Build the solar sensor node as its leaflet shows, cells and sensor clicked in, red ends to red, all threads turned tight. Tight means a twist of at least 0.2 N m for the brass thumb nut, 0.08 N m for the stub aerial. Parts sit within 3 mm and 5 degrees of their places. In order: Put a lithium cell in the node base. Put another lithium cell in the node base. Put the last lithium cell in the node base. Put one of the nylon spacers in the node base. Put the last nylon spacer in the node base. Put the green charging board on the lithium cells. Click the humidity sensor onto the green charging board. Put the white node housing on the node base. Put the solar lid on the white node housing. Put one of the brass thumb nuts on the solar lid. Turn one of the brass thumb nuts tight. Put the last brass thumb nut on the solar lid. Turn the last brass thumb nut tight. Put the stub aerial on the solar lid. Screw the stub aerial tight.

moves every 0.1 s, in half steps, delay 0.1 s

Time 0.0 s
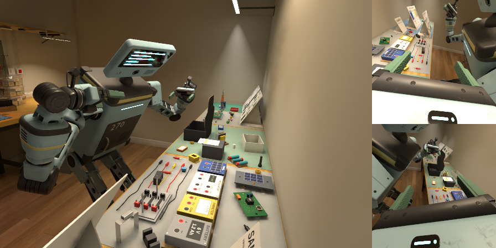C517 R433540445547518586583458463110e380602407 L491555556470522407405498530110e479600650

hold
R500496500 L500496500
R498484501e494482499 L498484501e502486499
R498468501e490466499 L498468501e501472497
R498456501499500498500e490452499 L498454501499500498500e502460496
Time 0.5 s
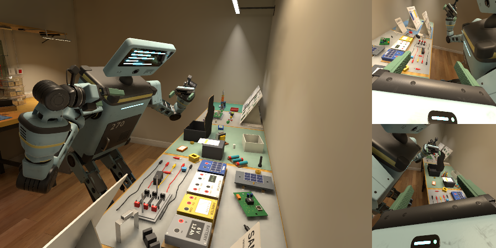C517 R433538445547518586583458463110e380601406 L491552556470522407405498530110e479599650

R498446501e493446497 L500446500e506450498
R498446501e495446496 L500448500e504450500
R500454500e496452500 L500454500e500456500
R500460500e496458505 L500460500e497460499
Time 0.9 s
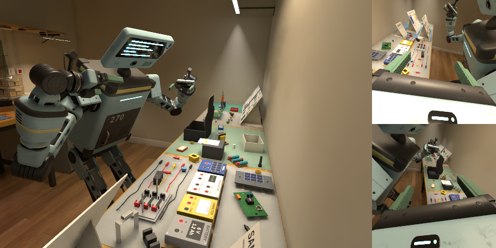C517 R432525445547518586583457464110e378587406 L491540557470521407405499531110e480587650

R500458500e496456505 L500458500e497458499
R500458500499500498500e494456506 L500458500499500498500e496458498
R500456500e494454506 L498458501e494458499
R500460500e493456507 L500460500e494458499
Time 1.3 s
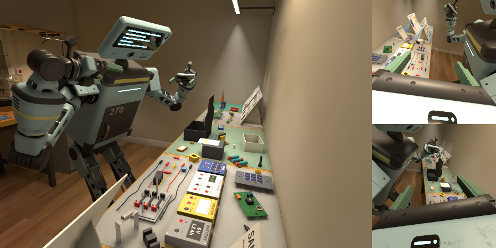C517 R432517445547518586582456464110e377579406 L491532557470521407405500531110e480580649

R502462499e491458508 L502462499501500502500e493458500
R503472498501500502500e490464514 L502472499e487464499
R503486498502500503500e488478515 L503488498501500502500e484476498
R503502498e489492509
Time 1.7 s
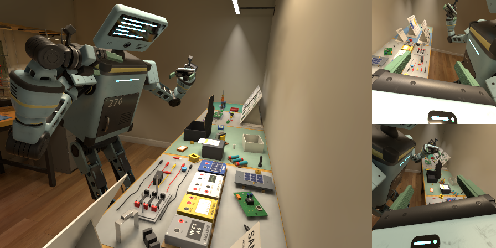C517 R432510445547518586583457464110e375570408 L491525556470521407405499531110e478571649

Re497500502 L503504501
hold
hold
hold
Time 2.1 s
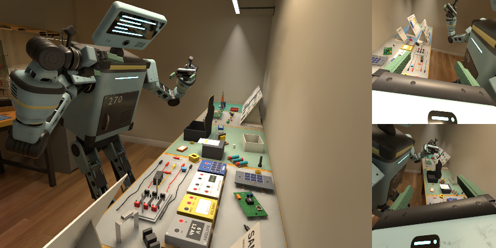C517 R433511445547518587583458464110e374570410 L492526556469521407405498531110e476570649

R507502500495506503460 L511498502507496496460
R517506496491512508460 L525502503512492490460
R526510495489520512460 L541504505515488483460
R530514495486524516460 L552506507520486480460
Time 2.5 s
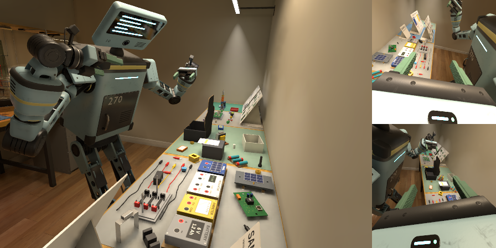C517 R435512444551523583582459460083e373568408 L495526557474528408404501527079e478567650

R533516493483526518460 L558504508524486478460
R535516492482528516500 L559504510525484477469
R535518492482528516500 L560506509525484477500
R535518492483528518500 L561506510525484477500
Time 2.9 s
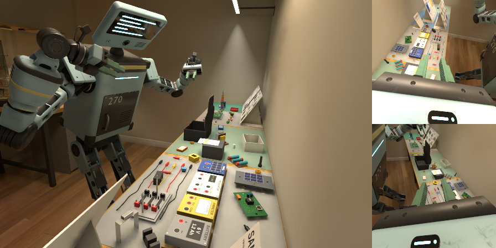C517 R443516443562540567578464449036e368560405 L508527559491548412403514518026e481554655

R534516490482528516500 L561504511525484477500
R532516491482530516500 L561504513525484477500e518460495
R532516491484530515500 L561504513525486477500
R534514490483530514500e514460489 L560504512526486478500
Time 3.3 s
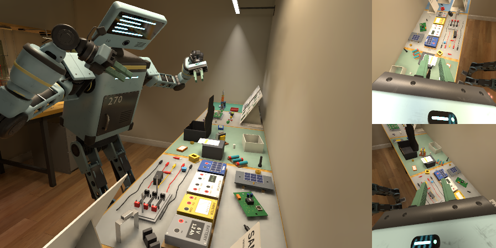C517 R450520441568557547571466438036e364548401 L521528561510564423405528511026e484542656

R533516488483530514500e532468491 L562504512526486478500
R531516489483530514500 L562504512526486478500
R531516489483530514500 L561504513529486479500
R530514491484530512500 L559500514529486479500
